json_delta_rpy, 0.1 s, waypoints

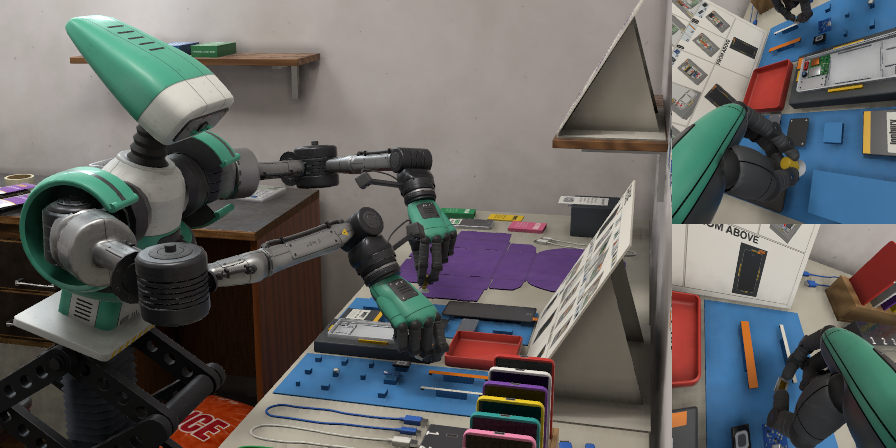R 621 -139 37, 5 8 -100, 82 -57 0, 5, tips 18 33 106, 19 60 108, 6 45 64, -10 41 57, -22 41 52. L 562 163 74, 0 0 -100, -56 83 0, 4, tips 14 -36 125, 24 -55 125, 6 -56 125, -10 -43 56, -22 -42 51. Base. Camera 907 -1483 614, -29 92 -25, 96 29 -2

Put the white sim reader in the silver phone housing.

{"right": {"position": {"x": -6.0, "y": 6.6, "z": 10.0}, "rotation": {"roll": 0.0, "pitch": 0.1, "yaw": 1.0}, "grip": 0.00, "thumb": {"thumb_x": 0.3, "thumb_y": 3.7, "thumb_z": -1.9}, "index": {"index_x": 0.2, "index_y": -3.3, "index_z": -2.0}, "middle": {"middle_x": 0.0, "middle_y": 0.1, "middle_z": -0.2}, "ring": {"ring_x": -0.3, "ring_y": 0.2, "ring_z": -0.3}, "little": {"little_x": 0.5, "little_y": -0.4, "little_z": 0.5}}, "left": {"position": {"x": 0.1, "y": 0.0, "z": 0.1}, "rotation": {"roll": 0.4, "pitch": 0.2, "yaw": 0.1}, "grip": 0.00, "thumb": {"thumb_x": 0.6, "thumb_y": -12.0, "thumb_z": -3.9}, "index": {"index_x": -2.0, "index_y": 7.5, "index_z": -2.7}, "middle": {"middle_x": 0.0, "middle_y": 6.6, "middle_z": -3.0}, "ring": {"ring_x": -0.1, "ring_y": -0.1, "ring_z": -0.1}, "little": {"little_x": 0.4, "little_y": -0.1, "little_z": -0.1}}, "base": {"forward": 0.5, "left": -0.1, "turn_left": 0.0}}
